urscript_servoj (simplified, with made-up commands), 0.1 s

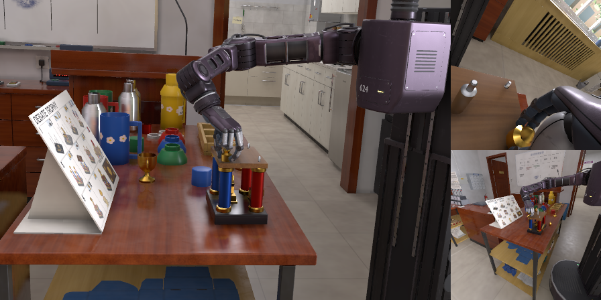R joints 83 31 -95 75 124 -74 -86, 489 -61 929, 0 0 -100, -53 85 0, 21, tips 13 21 105, 20 55 105, 5 55 105, -8 34 55, -18 33 50. Torso joints 680. Base. Camera 1051 1065 1245, -43 -87 -23, -90 43 5
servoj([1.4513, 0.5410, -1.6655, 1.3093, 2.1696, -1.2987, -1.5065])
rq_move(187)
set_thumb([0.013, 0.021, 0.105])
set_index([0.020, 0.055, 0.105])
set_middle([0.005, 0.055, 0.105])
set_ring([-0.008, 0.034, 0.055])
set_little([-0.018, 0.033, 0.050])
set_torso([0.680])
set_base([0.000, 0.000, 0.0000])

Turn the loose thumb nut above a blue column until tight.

servoj([1.4678, 0.6456, -1.7085, 1.4842, 2.1041, -1.0437, -1.1835])
rq_move(246)
set_thumb([0.015, 0.043, 0.098])
set_index([0.019, 0.046, 0.102])
set_middle([0.004, 0.047, 0.102])
set_ring([-0.008, 0.034, 0.052])
set_little([-0.017, 0.033, 0.048])
set_torso([0.683])
set_base([0.000, 0.000, 0.0002])
